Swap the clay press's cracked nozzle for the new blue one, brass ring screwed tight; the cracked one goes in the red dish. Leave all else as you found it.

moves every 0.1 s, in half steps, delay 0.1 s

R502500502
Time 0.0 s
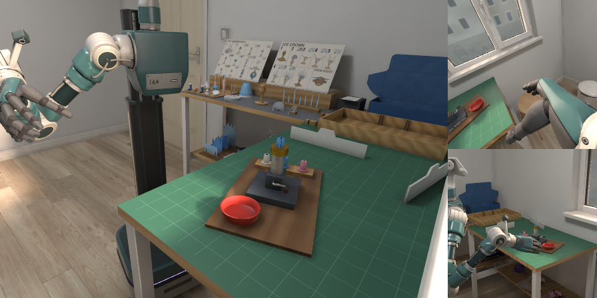C523 R409547391582557498500496400096t515488623i521606624m504606625r487607622l472604602e342575474

hold
Re503496507
R502500500e505490513
Re510486519
Re512484523
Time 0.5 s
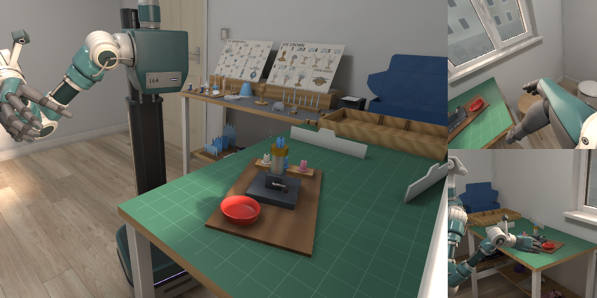C523 R409547391582557498500496400096t515488623i521606624m504606625r487607622l472604602e342574475

Re511480525
R500500502e513476525
Re513476525
Re512476523
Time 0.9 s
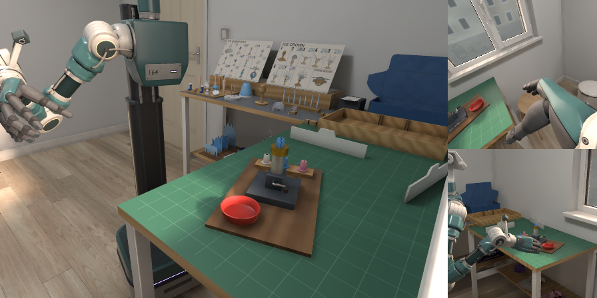C523 R409547391582557498500496400096t515488623i521606624m504606625r487607622l472604602e345570480

Re508478518
Re507482514
R502498500e506486509
hold
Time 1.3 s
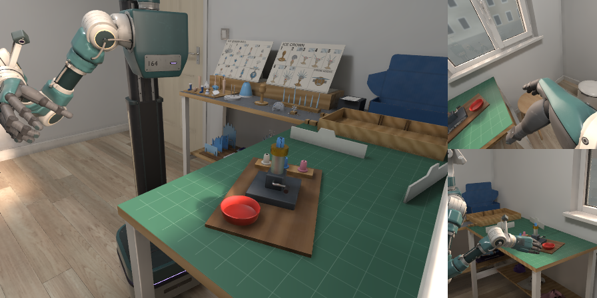C523 R409547391582557498500496400096t515488623i521606624m504606625r487607622l472604602e347564484

hold
hold
hold
hold
Rr500499500
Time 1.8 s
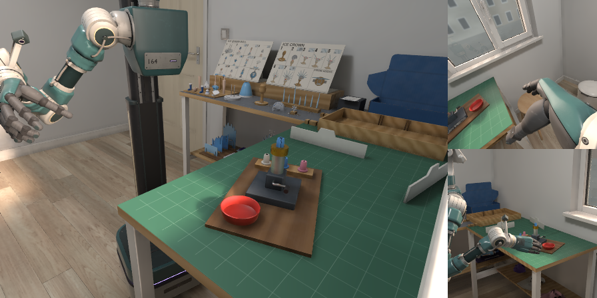C523 R409547391582557498500496400096t515488623i521606624m504606625r487607622l472604602e347564485

Ri501500500m501500500r500480501l501492504
Ri502500500m502500500r501448487l503463506
Rr502437457l507439486
Rr502457447l507445457
Ri501500500r502485460l504472453
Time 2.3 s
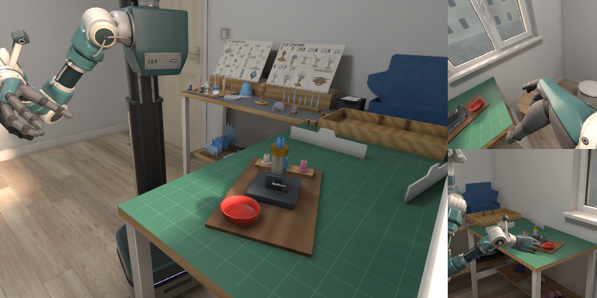C523 R409547391582557498500496400096t515488623i523605624m506606625r488555608l474567608e347564485

Rr501498486l501496471
Rr500500498l500501493
R506498501t500502501i500494501m500497500r500500497l500501497
R528498504496496501500t500508501i500489501m500492500l500500498
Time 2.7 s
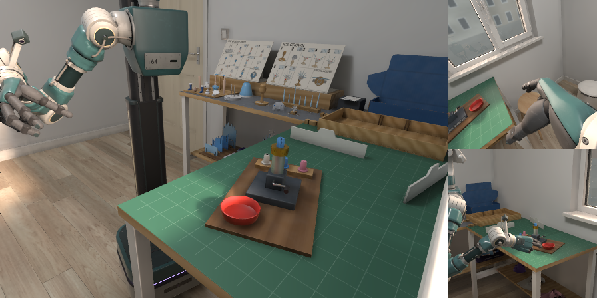C523 R409547391582557498500496400096t515488623i524605624m506606625r490540570l479539562e347564485

R556496506491492502500t500511501i500486501m500488500
R589494507491490502500t500512501i500488500m500488500
R611494507491488502500t500512500i500490500m500488500
R621494507491484502500t500511500i500496500m501490500
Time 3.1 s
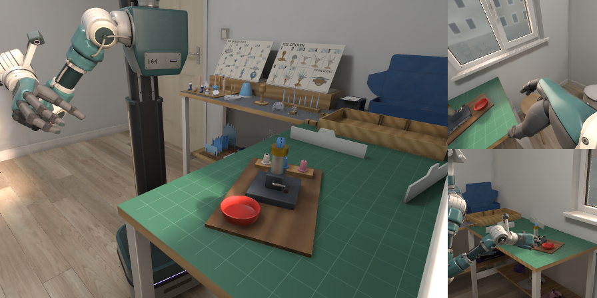C523 R420547392581558499505492400079t515499624i524591626m506595625r490540567l479539560e349565480

R623494508493484505500t500505500i500497500m501495500e538512428
R625494508495484505500i500499500m500499500e550514421
R627494509495484505500t500507500i500495500m500497500r500500498l500500499e559512414
R625494508496484509500t500501500i500499500m500498500r500500499l501500500e570508411
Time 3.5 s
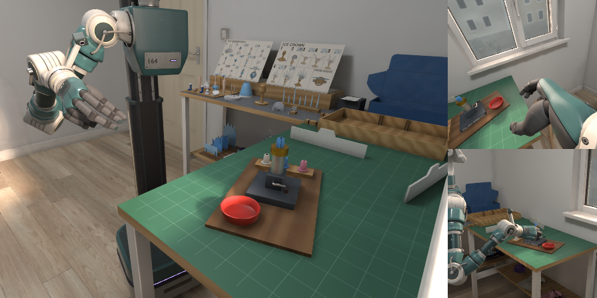C523 R446545394580560506517487402063t515507624i523585626m507586625r490540566l479539560e357568465

R625494508498484512500t500506500i500497500m500496500
R627494509497486516500t500498500i500501500m499500500r500500501
R627496509496486520500i500501500m500501500
R627496509495486523500m500501500
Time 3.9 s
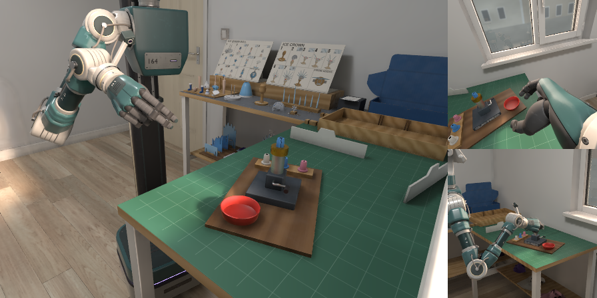C523 R474544396573567513530486406056t515512625i523583626m506583625r490540566l479539560e375569446

R629496509494486527500
R630498511493488533500
R630500511490490539500
R632502514487494544500
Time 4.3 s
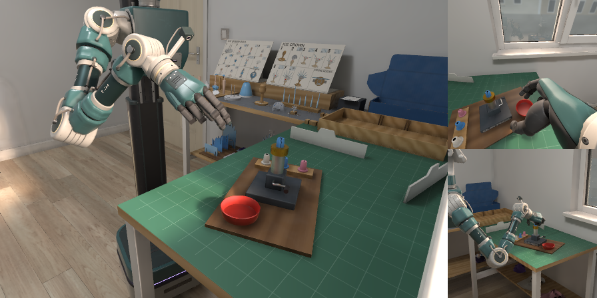C523 R501545398556581516542489410060t515509625i524584626m506584625r490540566l479539560e401562429

R632506516483496550500e639408454
R619512515483498552500e624386457
R600518509485502552500e618394482
R570516507487504540500e599426507
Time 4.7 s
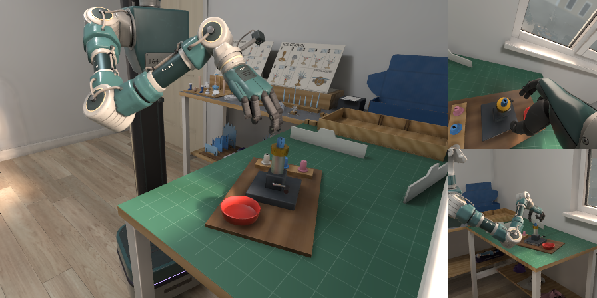C523 R527547401522597507548495412060t515509625i524584626m506584625r490540566l479539560e431543419

R543512509492504529500
R517506506
R505502503499500504500
hold
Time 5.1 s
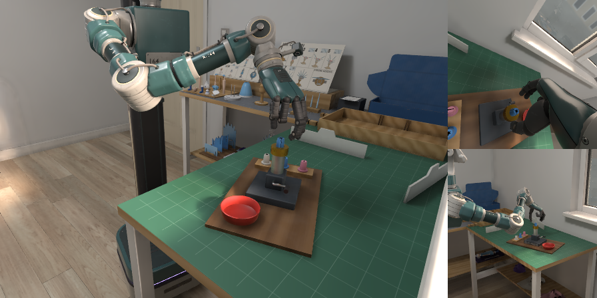C523 R537550401500600500546500411060t515509625i524584626m506584625r490540566l479539560e447532421

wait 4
R499498504
hold
R501498504
hold
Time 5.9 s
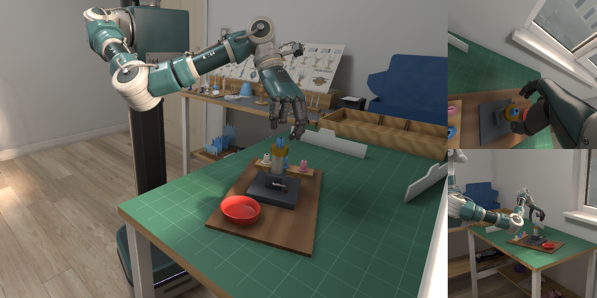C523 R537550401500600500547500411060t515509625i523584626m506584625r490540566l479539560e447532422

hold
R495514503498500500500t500503500i500498500m500497500
R491528504t500504500m500498500r500500499
R491538504t500513499i500494500m500494499r500500498l500500498
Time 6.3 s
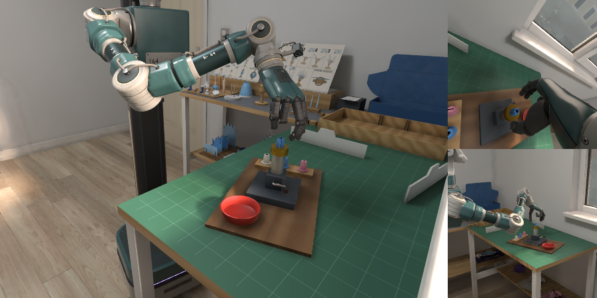C523 R537551401500600500547500411059t515509625i523584626m506584625r490540566l479539560e446533422

R497538503t500502500i500499500m500499500r499500500l499500500
R499538504t500498500r500500501
R500532502r500500501l500500501
R500518502t500497500
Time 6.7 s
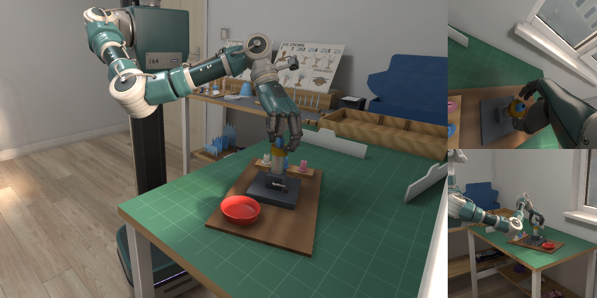C523 R536559402500600500547500411050t515515624i523581626m506581625r490540566l478539559e444537423

R500506502
hold
Rt500503500i500497500m500497500
Rt500509500i500492500m500492500
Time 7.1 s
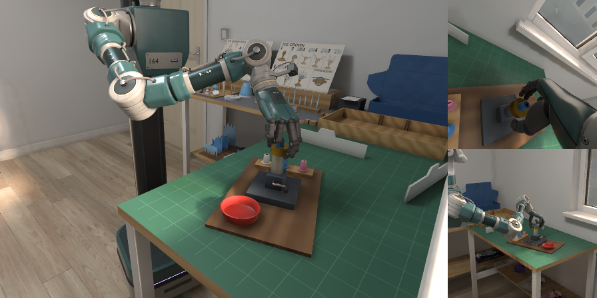C523 R536562402500600500547500412054t515512624i524581626m506581625r490540566l479539560e443539423

Rt500512500i500488500m500488500
Rt500511500i500488500m500488500
Rt500502500i500499500m500499500
Rt501509498i499498499m500499499r500501498l500500498
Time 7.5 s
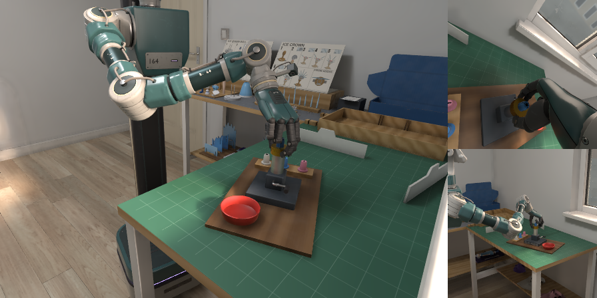C523 R536562402500600500547500412037t515520625i524572626m506572625r490540566l479539559e443539423

Rt502519495i499493498m500494497r500500497l501500497
Rt502525493i499489497m500490496r500500497
Rt502523493r500500497l501501497
Rt502525493i499486497m500487496r500500497
Rr500500497l500500498
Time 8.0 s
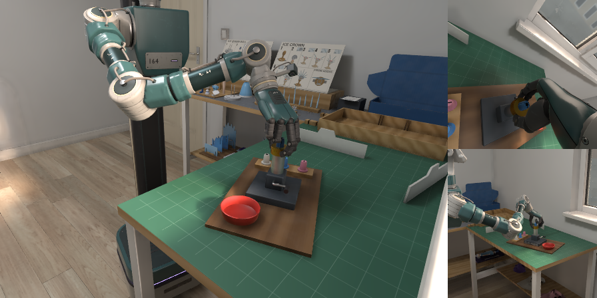C523 R536562402500600500547500412034t515522624i524571625m506571625r490540562l479539556e443539423

Rm499488497r500500497l500500498
Rt502526493l500500498
Rr500501497l500501498
R501494504
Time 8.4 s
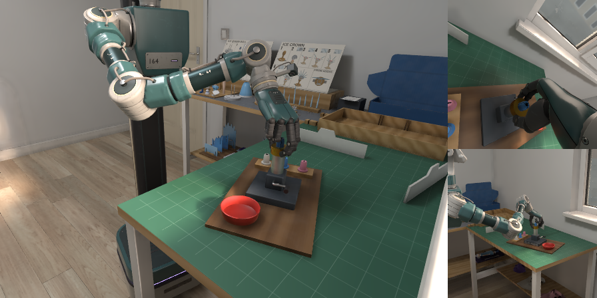C523 R536562402500600500547500411033t515522624i524570625m506570625r490540559l479540553e443539423

R503492505500496500500
R503492505500474500500r500501499l500501499
R501492504500448498500
R501492504498424498500e455494472
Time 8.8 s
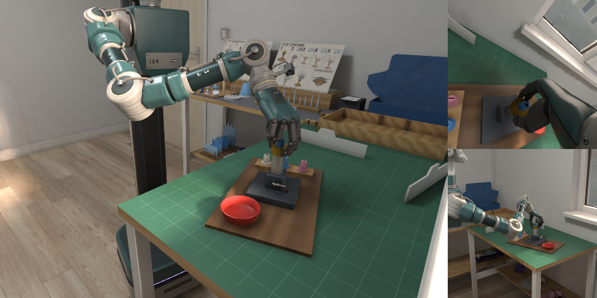C523 R536562402499600500558500418033t515522624i524571625m505570625r490541557l478541552e442539422

R501490504498410498500r499501499l500501499
R501490504500404498500
R501490504500402498500
R501490504501402496500
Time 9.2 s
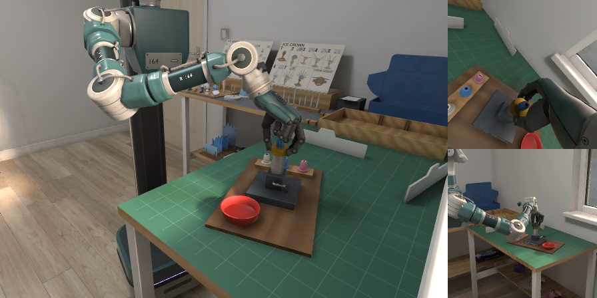C523 R536562402499600500596501472033t515522624i524571626m505570626r490542556l478542551e434537417

R501490504501402496500
R501490504498402498500
R503490505498404498500
R503490507500418498500
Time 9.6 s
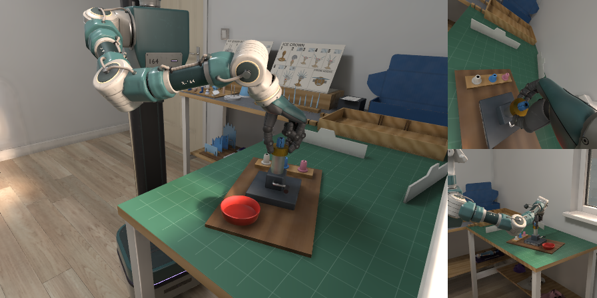C523 R536562401499600499590501544033t516522625i524571626m505570626r490542556l478542551e438531416

R500490508500434498500t501520495i498490498m501492497
R500490508500462498500t500507499i499497499m500498499
R501490506500492500500t499500500i500501500m500501500
R499492506500524502500t499500500i500502500m499502500e474510488
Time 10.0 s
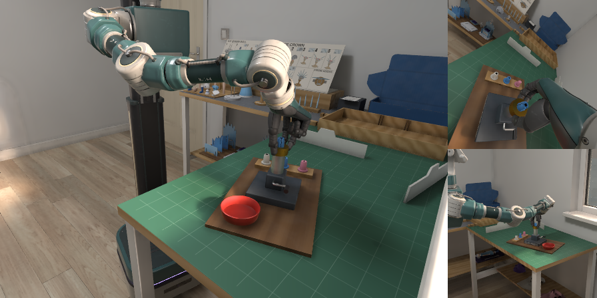C523 R536561402501600500567500574035t517520625i524570626m506569625r490542556l478542551e451521420

R497498503500552502500t499500499i500503500m500503500e444534476
R495504503500576502500t500500499i500504500m500504500
R497502503502592502500t501497499i500506500m500506500r500499501l500499501
R497502503502596502500t501495500i500506500m500507500r500497503l500500503
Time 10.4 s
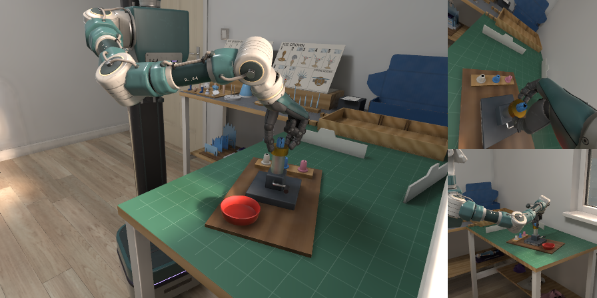C523 R536560402500600499592500539040t515518624i524574626m505573625r490542556l478542551e441527416

R499502504502596502500t500496500m501505500r500498506l500499504
R501502504500598502500t500499500l501498506
R501502504500602500500
R499504504500602500500r500500502l500499502
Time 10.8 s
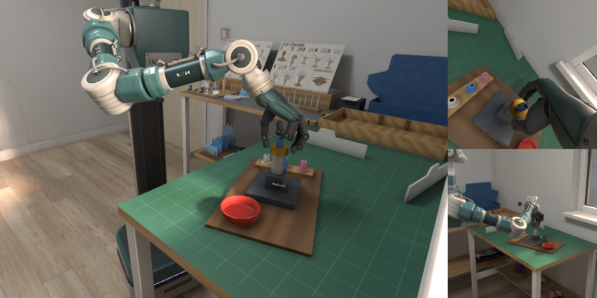C523 R536560402500600499595500467050t516514624i524579626m506579625r490540562l478540556e432533414

R500502502502602502500r500500502l500500502
R502502502502602502500
R502502502501604504500r500500502
R499502504501604504500r500500502e582472540
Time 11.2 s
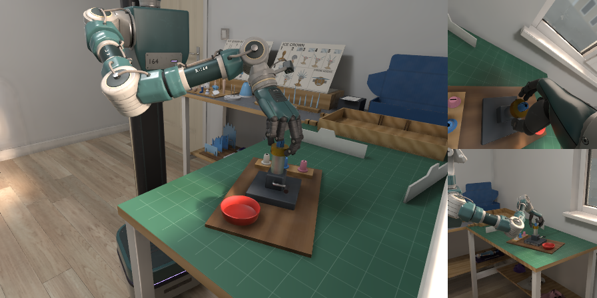C523 R536561402501600500546500411049t516515624i524579626m506579625r490540564l478540559e441535419

R501502506501602504500t499502500i500498500m500498500l501499501e580438529
R499500504499590504500t499507500i500492500m500492500e571426523
R497498503499574504500t500512500i500488500m500488500e560434525
R497498503500544502500t500503500i500499500m500499500
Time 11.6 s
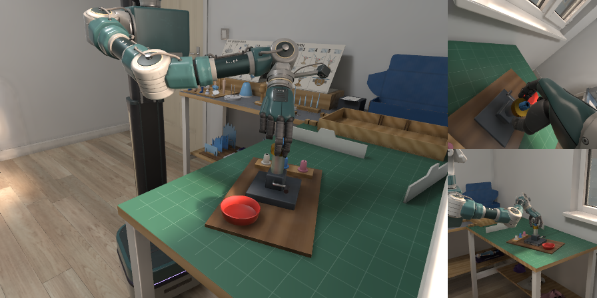C523 R536561402501600499477499403041t515518624i524575626m506575626r490540566l479539560e456525426

R499496504t501507499i499498499m500497498r500501498l500500498e515474505
R499496504500482500500t502516496i498494498m499493496r500500497e484474478
R500496502500452500500t502523494i498489498m499488496l501500497e459466454
R498496502500426500500t501521494r500500497l501501497e437464440
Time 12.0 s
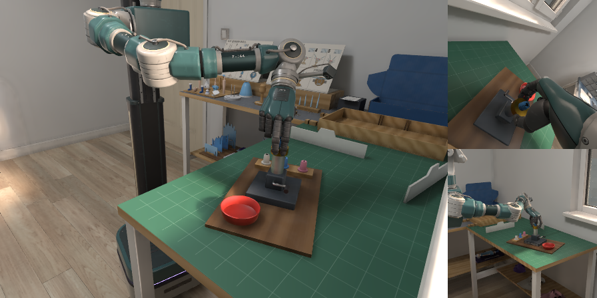C523 R536561402500600499475499403035t516524624i523573625m506574625r490540564l479539558e459518426

R498496502500408498500t501523493i499487497m500486496r500500497
R498494502500400498500l501501498
R500494502500398498500r500500497l500500498e419500456
R502494502500396498500t500523493l500500498
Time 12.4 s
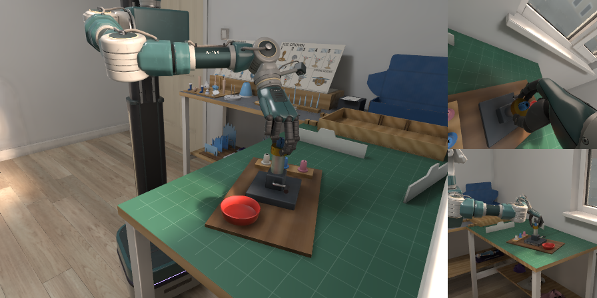C523 R536561402500600499542500409033t516524624i524572625m505573625r490540561l479540555e444514413

R502492500498396498500
R502492500499402496500r500501498l500501498
R502492500499410496500
R502490500499414496500
